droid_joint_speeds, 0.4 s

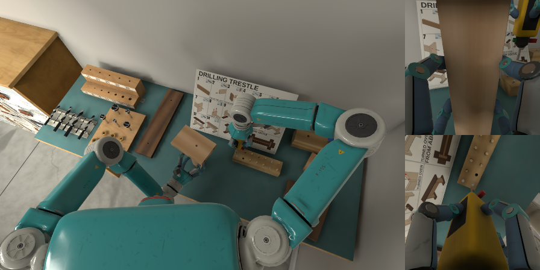R joints 92 71 -95 119 -83 71 111, 395 -265 216, 0 0 -100, -69 72 0, 34, tips 0 -24 122, 24 0 122, 0 23 122, -24 0 122. L joints 79 -1 -129 100 -28 -95 -90, 370 -95 121, 79 -62 0, -44 -55 71, 79, tips 0 47 123, 45 0 122, 0 -45 122, -48 0 123. Torso joints 568. Base. Camera 28 -166 1025, 44 4 -90, -4 -100 -7

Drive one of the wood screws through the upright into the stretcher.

[-0.05, 0.00, -0.02, 0.02, -0.06, -0.04, 0.02, 0.84, 0.000, 0.000, 0.000, 0.000, 0.000, 0.000, 0.000, 0.000, 0.000, 0.000, 0.000, 0.000, 0.00, 0.00, 0.00, 0.00, 0.00, 0.00, 0.00, 0.49, 0.000, 0.000, 0.000, 0.000, 0.000, 0.000, 0.000, 0.000, 0.000, 0.000, 0.000, 0.000, 0.000, 0.000, 0.000, 0.000]
